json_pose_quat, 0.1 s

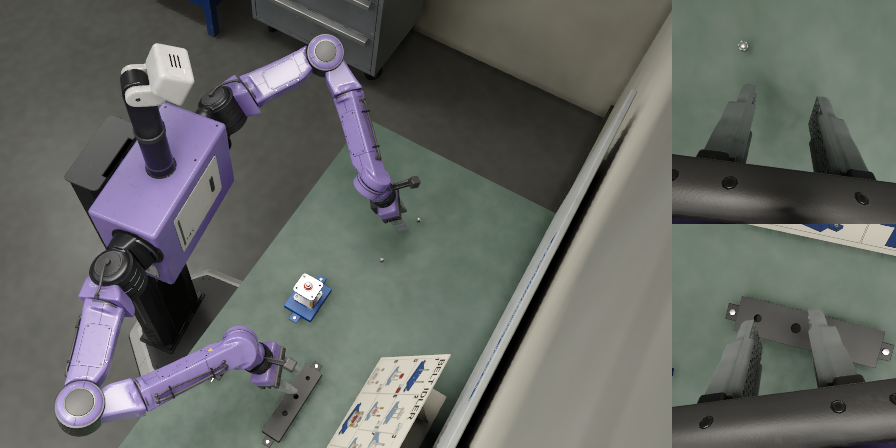R 473 -245 136, 51 14 -85, 26 -97 0, 41. L 561 292 103, 43 18 -89, 41 -91 2, 46. Base. Camera 706 -690 1775, -16 47 -87, 92 38 4
{"right": {"position": [0.473, -0.245, 0.136], "rotation": [0.036, -0.953, -0.124, -0.274], "gripper": 0.041}, "left": {"position": [0.561, 0.292, 0.103], "rotation": [0.042, -0.949, -0.207, -0.234], "gripper": 0.046}, "base": [0.000, 0.000, 0.000]}

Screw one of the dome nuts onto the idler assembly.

{"right": {"position": [0.473, -0.245, 0.135]}, "left": {"position": [0.587, 0.341, 0.094], "rotation": [0.073, -0.926, -0.295, -0.224], "gripper": 0.049}}
